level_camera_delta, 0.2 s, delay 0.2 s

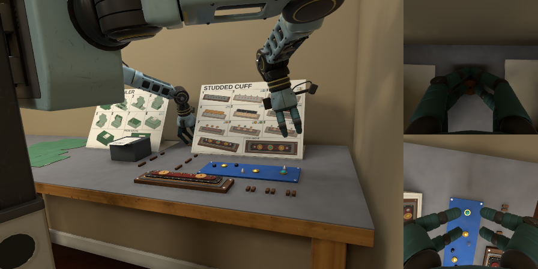R 242 173 734, 23 97 -6, -25 0 -97, 26, tips 19 -21 109, 19 21 109, -19 21 109, -19 -21 109. L -66 271 1215, 13 94 31, 92 0 -40, 0, tips 19 6 131, 19 -7 131, -19 -15 131, -19 14 131. Base. Camera 293, -1 20 98, 100 6 0

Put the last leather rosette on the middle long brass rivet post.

R500500501500500500501t500500500i500500500m500500500r500500500 L500486501500500500500t500497499i500504498m500506498r500494498 B500500500
